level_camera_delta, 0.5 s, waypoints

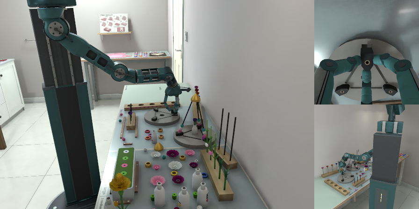R 81 557 1346, -1 100 -1, -54 -1 -84, 22, tips 0 -18 152, 18 10 153, -17 10 153. Base. Camera 620, -1 36 93, 100 3 0

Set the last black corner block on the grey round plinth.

R501505501497502500486t500511495i487492493m502498499 B500500500
